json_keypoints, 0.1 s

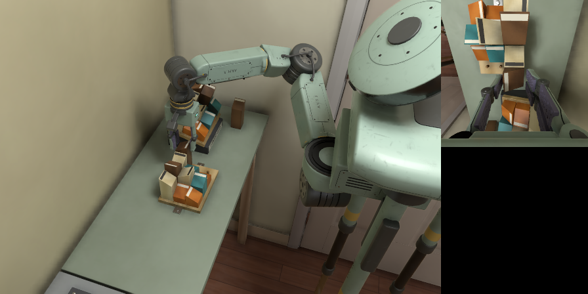R 640 -95 115, 1 0 -100, 100 -4 1, 45. Base. Camera 309 713 932, 19 -70 -69, -96 -28 2
{"arm": {"points": [638.5, -94.9, 235.2, 607.3, -93.3, 114.9, 671.8, -95.7, 115.5]}, "base": [0.0, 0.0, 0.000]}

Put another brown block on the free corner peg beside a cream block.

{"arm": {"points": [638.4, -93.6, 257.2, 603.6, -92.3, 136.9, 674.9, -94.9, 137.4]}}
